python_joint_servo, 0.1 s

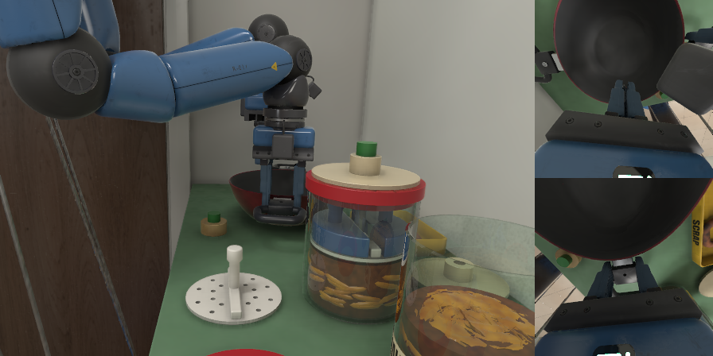R joints -25 6 97 -1 -103 135, 431 -53 67, -1 -2 -100, 94 -34 0, 40. L joints -21 5 106 0 -111 166, 435 81 116, 0 0 -100, -57 -82 0, 8. Torso joints 723. Base. Camera 239 -651 252, 26 94 -23, 96 -26 3
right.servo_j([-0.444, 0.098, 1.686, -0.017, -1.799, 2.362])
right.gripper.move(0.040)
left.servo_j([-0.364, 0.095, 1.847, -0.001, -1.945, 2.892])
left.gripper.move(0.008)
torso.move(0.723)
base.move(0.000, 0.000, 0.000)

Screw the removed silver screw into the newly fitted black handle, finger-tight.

right.servo_j([-0.444, 0.107, 1.671, -0.016, -1.801, 2.362])
right.gripper.move(0.052)
left.gripper.move(0.005)
